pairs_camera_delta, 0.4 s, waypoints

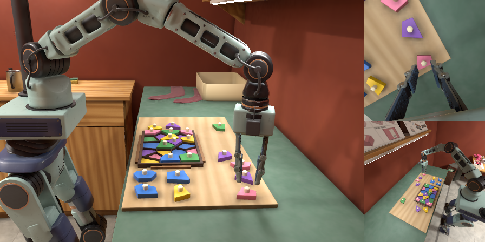R 174 139 828, -1 95 33, 97 8 -21, 34. Base. Camera 477, 2 -95 -32

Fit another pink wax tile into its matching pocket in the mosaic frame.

position x=-1 y=+23 z=+10 | base forward=+0 left=+0 turn_left=+0.0
